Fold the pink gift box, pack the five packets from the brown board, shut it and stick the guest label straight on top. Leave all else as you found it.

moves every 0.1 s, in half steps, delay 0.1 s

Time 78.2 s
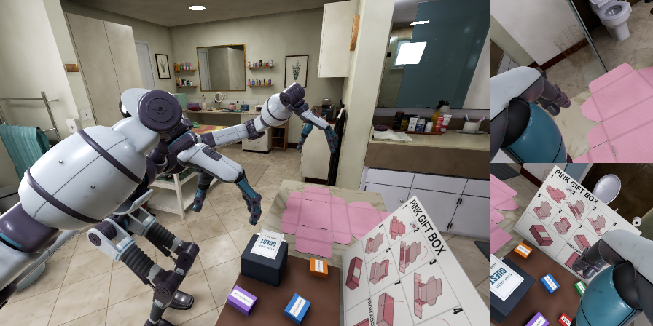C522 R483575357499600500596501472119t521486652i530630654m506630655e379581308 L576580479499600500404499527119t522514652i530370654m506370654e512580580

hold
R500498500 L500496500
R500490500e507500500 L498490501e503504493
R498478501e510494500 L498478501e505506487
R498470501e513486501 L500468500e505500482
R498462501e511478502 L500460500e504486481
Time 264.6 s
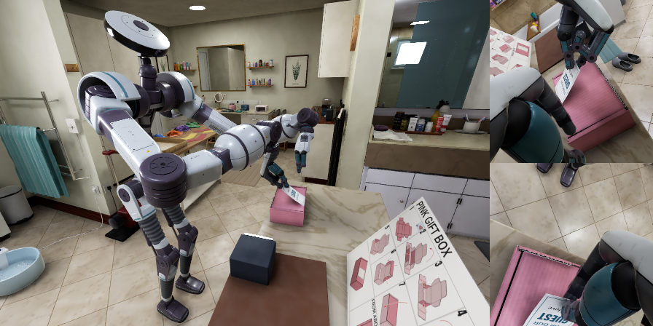C522 R537614456566572478445566551000t522551652i526565655m509556578e442566381 L563610493500600501528499596012t521465653i523420655m509446593e497598582

hold
R494500502
R489502502
R488506504499500498500
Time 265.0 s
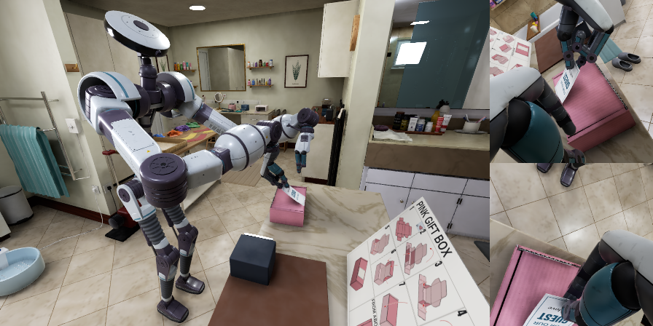C522 R537614456566572478445566551000t522551652i526565655m509556578e442566380 L563610493500600501528499596012t521465653i523420655m509446593e497598582

R488512504
R488516504498500497500
R489518502499500496500
R494512502
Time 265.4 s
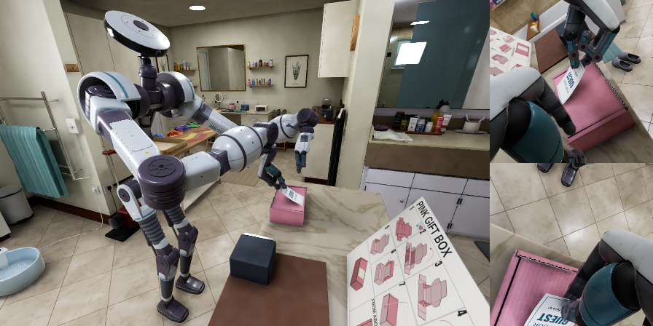C522 R535616457567571477446567550000t522551652i526565655m509556578e440567380 L563610493500600501528499596012t521465653i523420655m509446593e497598582

hold
hold
hold
hold
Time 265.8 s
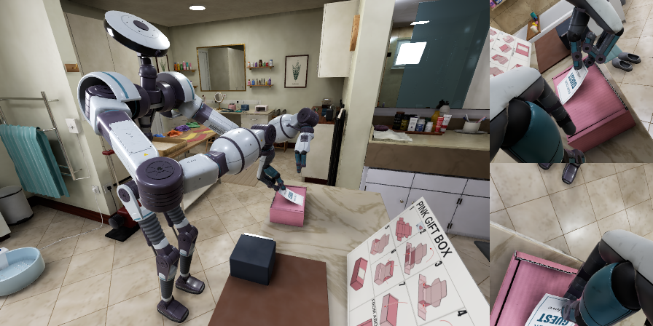C522 R534617457568570478446568550000t522551652i526565655m509556578e440568380 L563610493500600501528499596012t521465653i523420655m509446593e497598582

R498508501499500498500 L498508462503500508500
R497514502 L495514426505500514500
R495518503498500497500 L492520401506500520500
R496518501499500496500 L495518401506500520500
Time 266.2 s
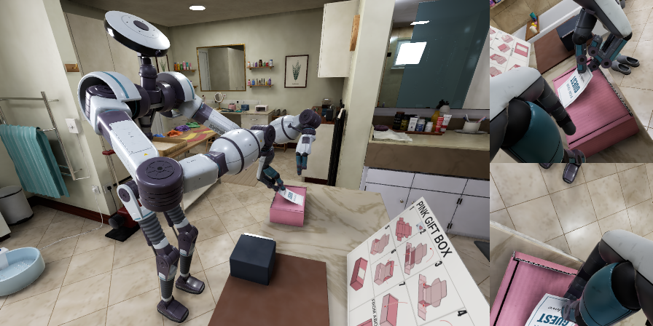C522 R534618458568570477447568550000t522551652i526565655m509556578e440569380 L562611487495600503528499596012t521465653i523420655m509446593e499597576

R494518502499498496500 L495518404505500518500
R495516503 L494516414504500517500
R497508502499500498500t505511497i501489496 L494510446502498511500
L497504478
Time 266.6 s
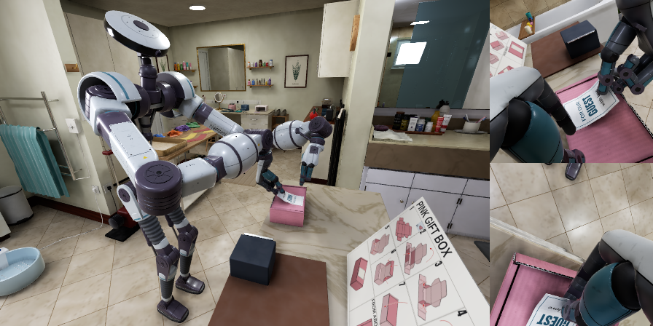C522 R533622458570568477448570549000t522551652i526565655m509556578e438570379 L560615468481598507528499596012t521465653i523420655m509446593e503593558

hold
hold
hold
hold
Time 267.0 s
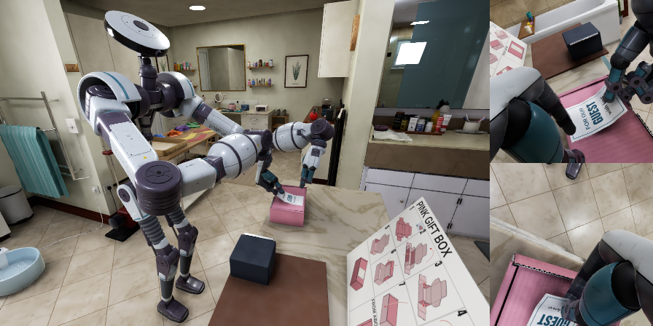C522 R533622458570567477449570549000t522551653i525566655m509556578e438571380 L560616465480598507528499596012t521465653i523420655m509446593e503593556

L502500499
hold
L500498500
hold
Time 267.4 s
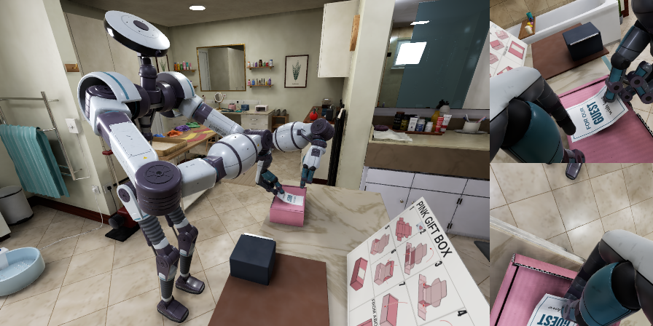C522 R533622458570567477449570549000t522551653i525566655m509556578e438571380 L560616465480598507528499596012t521465653i523420655m509446593e503593555

hold
hold
L492510474
L485520450
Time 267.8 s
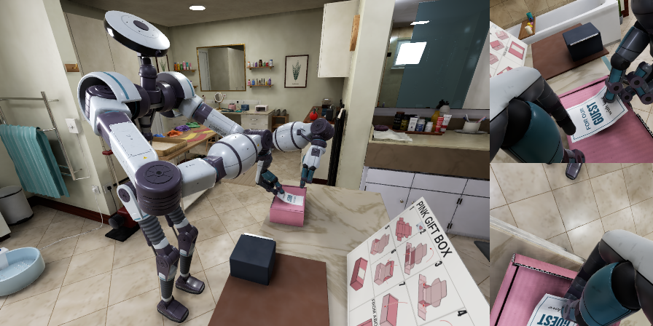C522 R533622458570567477449570549000t522551653i525566655m509556578e438571380 L560615465480598507528499596012t521465653i523420655m509446593e503593556

R500502500 L478526433
L479526437
R500500500 L483528454
L490532471
